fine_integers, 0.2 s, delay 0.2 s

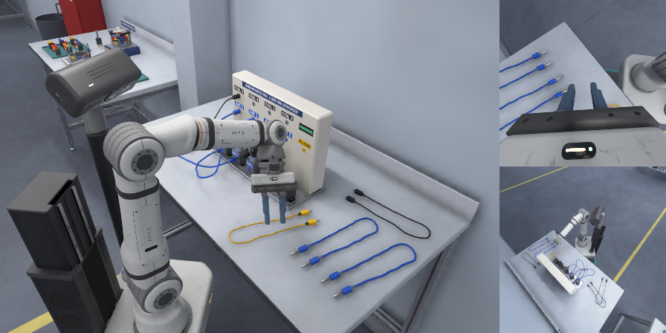R 357 143 128, 12 -57 -81, -97 -22 1, 29. Base. Camera 374 -575 811, -9 81 -58, 99 12 0
35746,14261,12778,20945,-16622,6613,2943,0,0,0

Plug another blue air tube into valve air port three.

41561,13733,10360,15582,-20659,5076,2943,-6,0,0
